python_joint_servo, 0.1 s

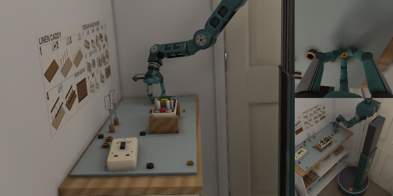R joints 25 32 51 40 -88 83, 528 -130 28, 0 0 -100, -36 -93 0, 15, tips 0 -14 153, 14 8 152, -14 8 153. Torso joints 838. Base. Camera 333 1718 527, 12 -96 -25, -99 -10 -8
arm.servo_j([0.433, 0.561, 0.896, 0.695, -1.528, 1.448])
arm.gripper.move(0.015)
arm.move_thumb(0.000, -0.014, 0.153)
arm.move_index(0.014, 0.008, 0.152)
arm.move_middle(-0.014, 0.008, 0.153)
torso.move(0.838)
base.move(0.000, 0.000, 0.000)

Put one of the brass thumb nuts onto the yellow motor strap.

arm.servo_j([0.434, 0.553, 0.920, 0.696, -1.540, 1.455])
arm.gripper.move(0.000)
arm.move_thumb(0.000, -0.006, 0.148)
arm.move_index(0.003, 0.002, 0.146)
arm.move_middle(-0.002, 0.001, 0.146)
